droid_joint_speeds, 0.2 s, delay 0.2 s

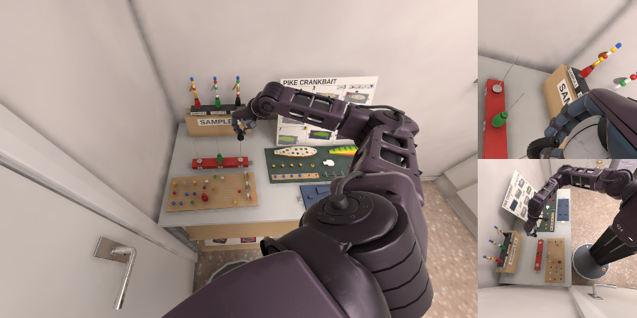R joints 40 72 -46 108 65 -55 18, 489 -305 209, 0 0 -100, 96 27 0, 10, tips 13 27 104, 20 49 105, 6 50 105, -8 35 52, -18 33 47. Torso joints 807. Base. Head -34 54. Camera 111 -44 669, 49 -33 -81, -56 -83 0

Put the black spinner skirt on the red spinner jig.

[0.00, -0.01, -0.05, -0.03, -0.02, 0.05, 0.00, 1.00, 0.000, 0.000, 0.000, 0.000, 0.000, 0.000, 0.000, 0.000, 0.000, 0.000, 0.000, 0.000, 0.000, 0.000, 0.000, 0.008, 0.000, 0.000, 0.00, 0.00, 0.00]
